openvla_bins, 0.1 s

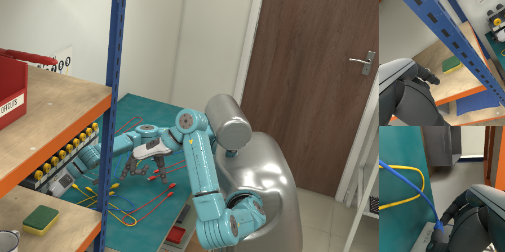R -511 261 1790, -74 50 44, -26 39 -88, 4, tips 20 33 107, 18 59 108, 6 45 63. L -126 145 1404, -15 88 46, 99 9 14, 72, tips 15 12 123, 16 -105 124, 6 -44 74. Base. Camera 1938, 14 -88 -46

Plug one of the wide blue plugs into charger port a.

127 127 128 135 128 124 0 128 128 128 128 128 128 128 128 128 128 128 128 128 128 128 191 128 128 128 128 128 128 128 128 128 128 128 128
